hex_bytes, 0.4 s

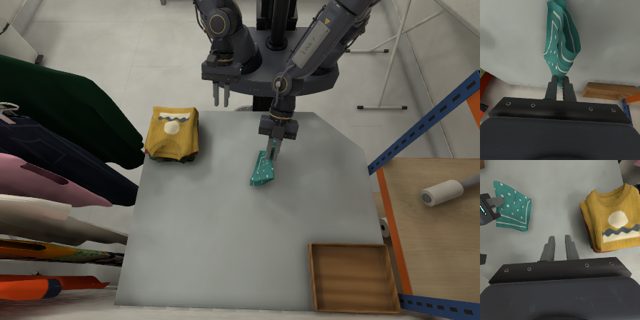R -70 632 500, -6 87 -50, -99 1 15, 20. L 88 698 340, -15 78 -60, 98 7 -16, 10. Base. Camera 817, -2 91 42, 100 2 0

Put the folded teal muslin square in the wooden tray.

800800800800800800D2865C86770B7A18147F2F2B800800800
